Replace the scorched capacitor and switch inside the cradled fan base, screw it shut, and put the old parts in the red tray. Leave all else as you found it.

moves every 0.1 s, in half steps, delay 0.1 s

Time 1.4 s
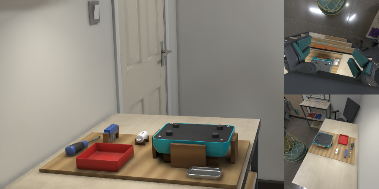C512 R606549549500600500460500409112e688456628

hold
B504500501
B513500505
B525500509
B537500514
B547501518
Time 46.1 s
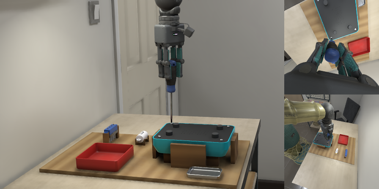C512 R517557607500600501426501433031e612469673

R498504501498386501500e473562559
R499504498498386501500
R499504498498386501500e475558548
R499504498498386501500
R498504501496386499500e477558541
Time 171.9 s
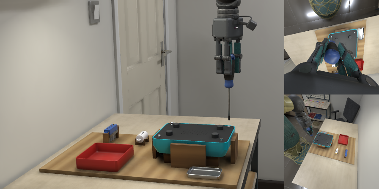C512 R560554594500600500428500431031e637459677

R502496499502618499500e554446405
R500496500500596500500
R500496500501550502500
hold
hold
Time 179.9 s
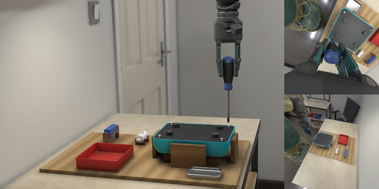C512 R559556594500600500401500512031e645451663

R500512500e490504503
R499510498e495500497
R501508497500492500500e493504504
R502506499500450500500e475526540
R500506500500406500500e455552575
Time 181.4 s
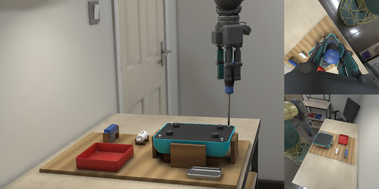C512 R560559594500600501539501408031e621480694

R500504500498386501500e459564534
R499504498498388501500
R499504498497388499500e464558524
R500504500497388499500
R500504500499390498500e466556519
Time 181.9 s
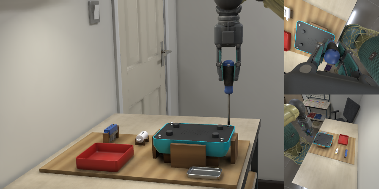C512 R560559594500600501599501489031e611495702

R499504498500392500500
R499504498497392499500e469552514
R499504498497392499500e469556514
R498504501498392501500
R500504500498392501500e473550509
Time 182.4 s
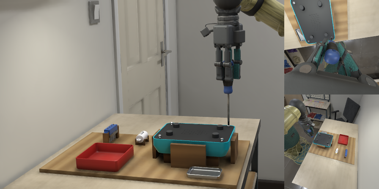C512 R559559594500600500562499579031e603508706

R499504498498392501500e471552507
R499504498498392501500e470554505
R500504500498392501500
R500504500498398501500e475548502
R499504498500438500500
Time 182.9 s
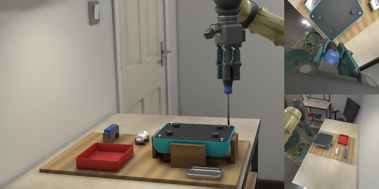C512 R559559595500600500466500594031e596520707

R497504499499478498500
hold
hold
R502492499
R499482498500508500500
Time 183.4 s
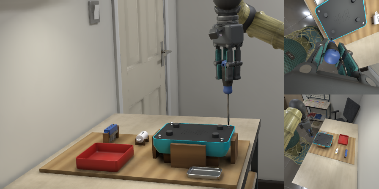C512 R559559595500600500449500586031e593524707

R501482497500546500500
R501490497500586500500e522458497
R502494499500604500500e525458498
R500496500500606500500
R500498500500608500500e530452495
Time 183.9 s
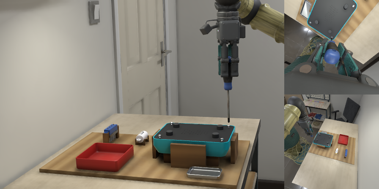C512 R559556594500600500511500599031e598516707

R502496499502606499500
R500496500502608499500e529452491
R499496498500608500500
R501496497500610500500e532452490
R502496499500610500500
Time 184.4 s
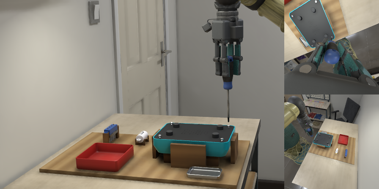C512 R559555594500600500585500552031e606503704

R500496500500612500500e533450485
R499496498500612500500
R499498498502612499500e534448476
R502496499502612499500
R500496500500612500500e540446473
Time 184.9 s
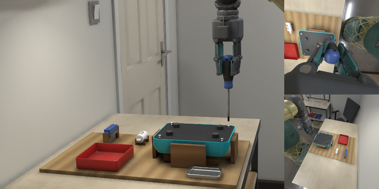C512 R559555594500600500582500443031e615489700

R500494500500612500500e539446471
R502496499500612500500
R501496497502614499500e543440459
R501496497502616499500
R500498500500618500500e548438447
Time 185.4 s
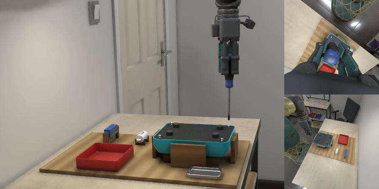C512 R560554594501600500489500401031e627473690

R500496500501618502500e551440442
R500496500501618502500
R499496498500618500500e553438422
R501494497502616499500e551442416
R500496500502614499500
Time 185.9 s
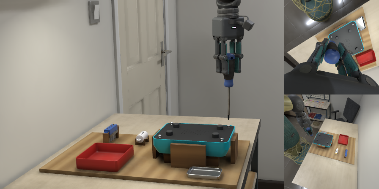C512 R560553594500600500406500466031e640456673

R500496500500578500500e537464433
R499498498501532502500
R499500503
hold
hold
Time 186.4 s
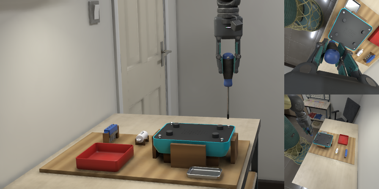C512 R559553594500600500401500512031e648448659

hold
R500508500e487506513
R502516499e480512523
R502520499e480514523
R500518500e481514519
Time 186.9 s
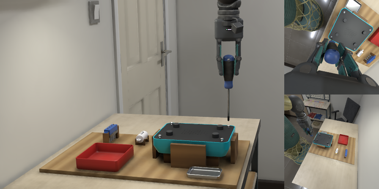C512 R560555594500600500401500512031e646449661

R499514498
R500512500
R502510499
R502506499500492500500
R499506498499450498500e473528540
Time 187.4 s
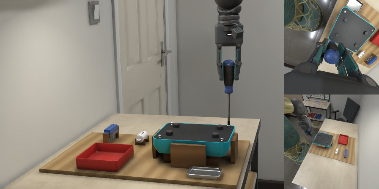C512 R560558594499600500401499511031e643451664

R497506499499406498500e451552577
R498506501499386498500e442564588
R500506500500380500500
R499504498500380500500e447568572
R499504498500384500500
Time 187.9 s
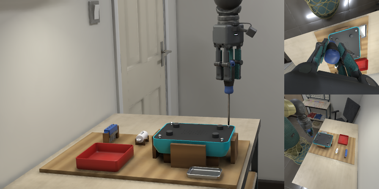C512 R560559594500600500430500428031e633463680

R498504501497394499500e455564555
R500504500498404501500e469546540
R501504497498406501500
R501504497498398501500
R499504498497390499500e462558538
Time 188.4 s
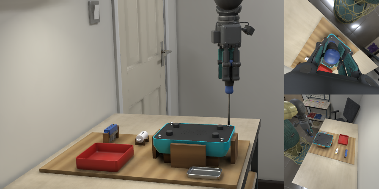C512 R560559594500600501518501402031e623477692

R500504500497386499500e458566539
R500504500497386499500
R499504498497386499500e462562531
R499504498497388499500
R500504500497390499500e466558524
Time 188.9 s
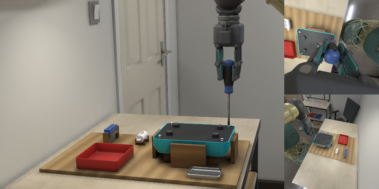C512 R560559594500600501591501458031e613491700

R500504500497390499500
R500504500498392501500e468556517
R499504498500392500500
R500504500499392498500e468552512
R500504500497392499500
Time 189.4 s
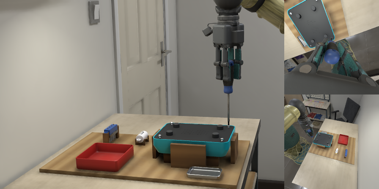C512 R559559594500600501583500556031e605505705

R500504500497392499500e471554509
R500504500498392501500
R499504498500392500500e470550505
R499504498500392500500
R499504498500398500500e473548502
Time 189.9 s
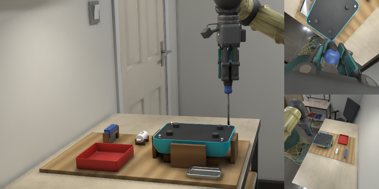C512 R559559595500600500496500600031e597518707

R500504500497438499500
hold
R499504498500496500500
hold
R499504498
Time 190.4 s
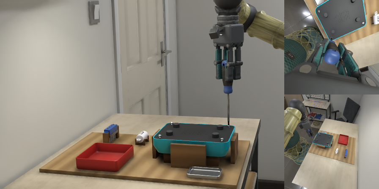C512 R559558595500600500449500586031e594524707

R500502500
R500492500
R499482498500508500500
R501482497502546499500
R502490499502586499500e520460498
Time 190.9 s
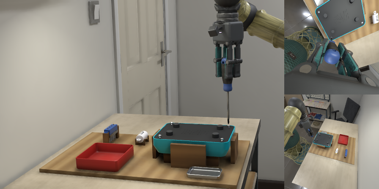C512 R559556595500600500455500589031e594523707

R502494499500604500500e525458498
R500498500500608500500
R499498498500608500500e530452495
R501496497500606500500
R502496499500606500500e529454493
